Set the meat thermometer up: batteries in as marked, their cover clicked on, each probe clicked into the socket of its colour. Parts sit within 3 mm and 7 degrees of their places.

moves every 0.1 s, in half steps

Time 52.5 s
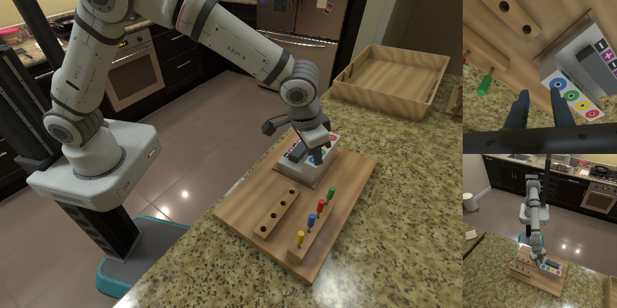C544 R548616360530595505483500599028e450518374

R496500425500538496500
R496500425500538496500
R494500424499538497500
R495500422499538497500
R496500425499538497500
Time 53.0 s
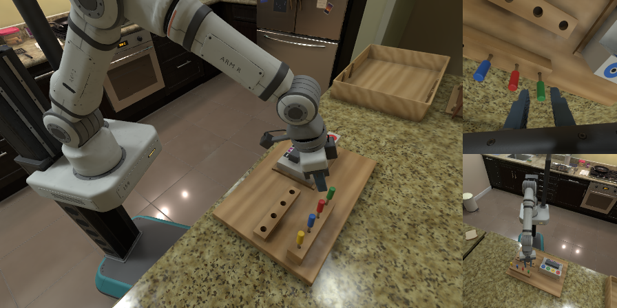C544 R547616339533594493519500598028e449518368

R495498436499532497500
R495498449498524499500
R498500472498514499500
hold
R499500502500500500500
hold
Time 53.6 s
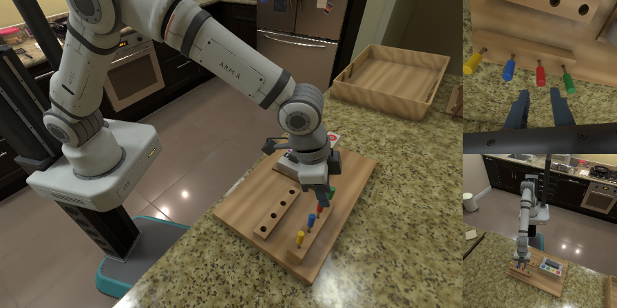C544 R546616330533594488534501594028e449520364

R500502500
R499514502498500499500
R498528504
R497536505499498497500
R498538504499498497500
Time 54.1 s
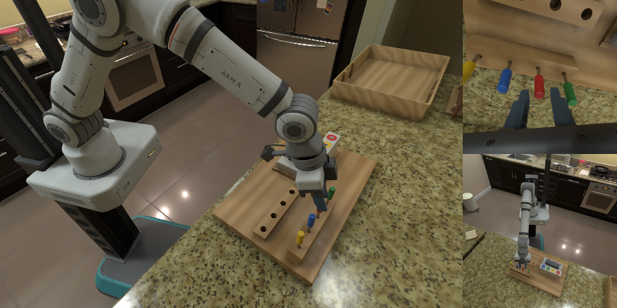C544 R546622331534593487533501594028e450521364

R500530500
R500520500
R500510500
hold
hold
R498500499500500500472
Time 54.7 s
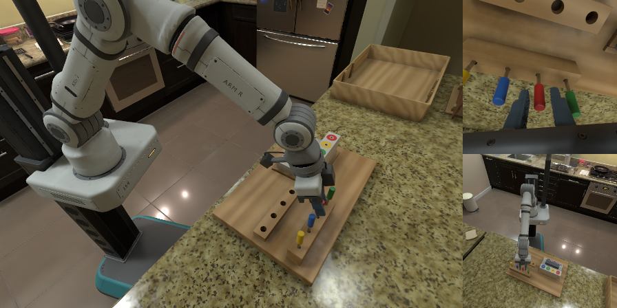C544 R546626331534593487533501595028e452522364

hold
hold
R499498502
hold
hold
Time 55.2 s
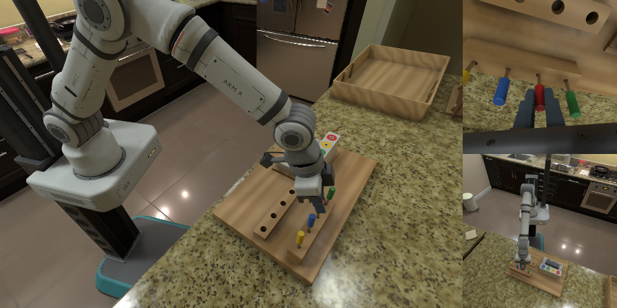C544 R546626331534593487533501595012e452522364

hold
hold
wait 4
R499480502
R499460502
R498434504
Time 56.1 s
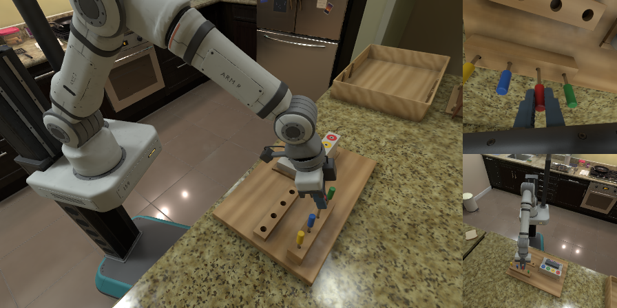C544 R546620331534593487533501594012e450521364

R498416508500496500500
R497410530500490500500
R498420555500486500500
R509446579500486500500
R524472595502486501500
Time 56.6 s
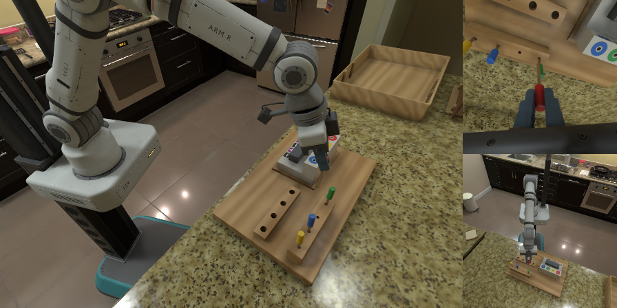C544 R547601345535593490523501597012e443513371

R537490599501484503500
R545496597501484503500
R548500596502484501500
R549500596503484499500
R549500596502484501500
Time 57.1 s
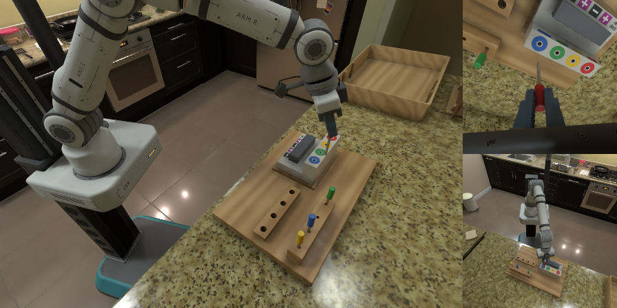C544 R559600371535594497508501600012e450517380

R550498595500484500500
R548500591500486500500
R542504584503488499500
R533510562503490499500
R520514538
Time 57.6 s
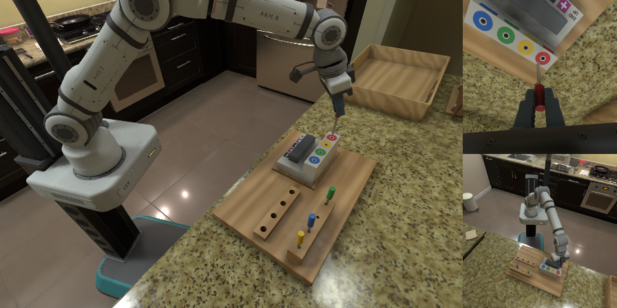C544 R570602392534594501497500600012e459526388

R509508518500498500500
R502502505
hold
hold
hold
hold
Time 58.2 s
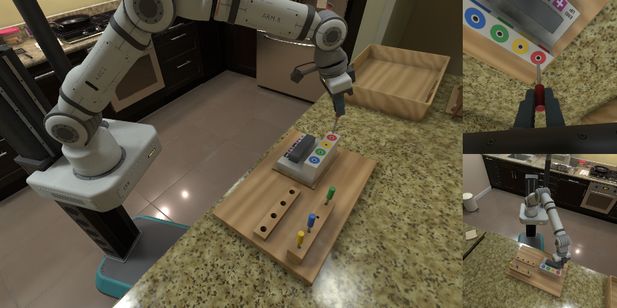C544 R571603394534594501497500600012e460527389

R501500498
hold
hold
hold
R497508501
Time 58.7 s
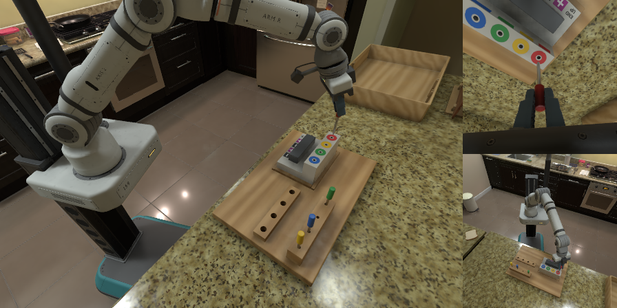C544 R571603393534594501497500600012e461527389

R497518501
R497526501
R498532499
R498542499
R500552500
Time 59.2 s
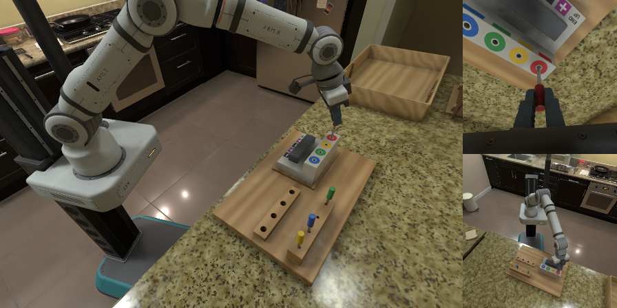C544 R571612393535594501497500600012e462529389

R500554500
R498552499
R498550499
R500548500501500503500
R500542500
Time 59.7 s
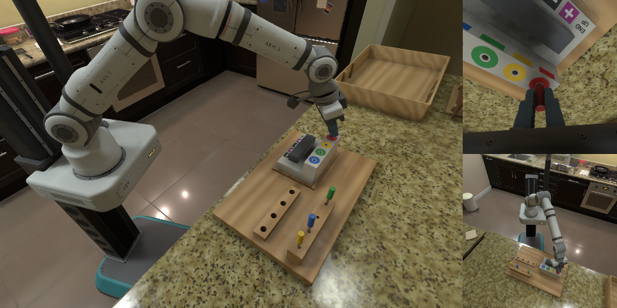C544 R571622393535594502497500600012e464532389

R498536499
R498528499
hold
hold
R500514500
R500502500500500504512
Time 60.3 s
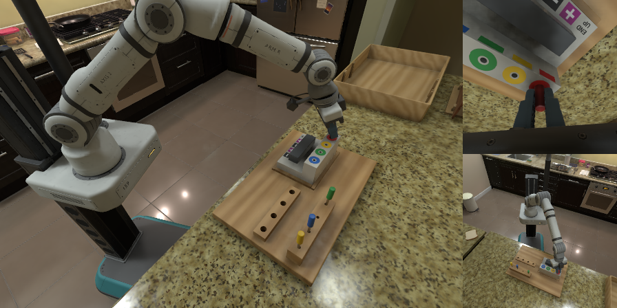C544 R571623393535594502497499600012e465533389

R500500500
hold
hold
hold
hold
R498486499
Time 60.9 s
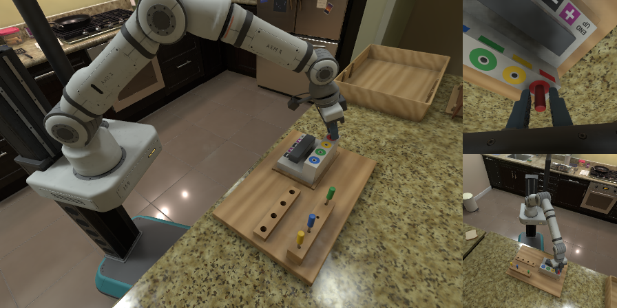C544 R571623393534594502497499600024e465533389

R498470499
R497456496501502498500
R493452488500504500500
R479462459500510500500
R467476429500514500504
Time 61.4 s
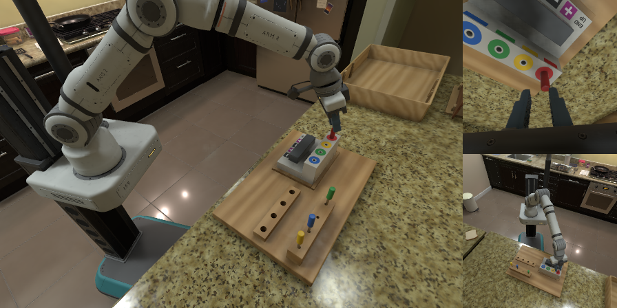C544 R569613389535594500500499600024e461528388

R455492408500516500500
R450502399499518502500
R449506398499518502500
R449504396500518500500
R448504396500518500500
